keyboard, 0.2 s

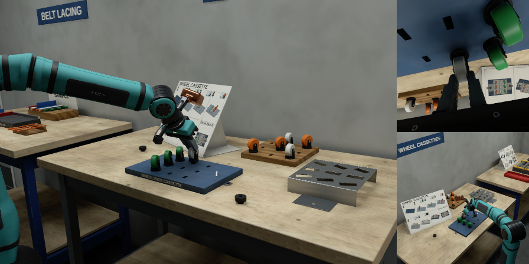R -36 337 1223, 38 79 48, -78 0 62, 17. Camera 420, -1 23 97, 100 4 0

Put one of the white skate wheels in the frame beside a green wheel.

> d1 f5 x17
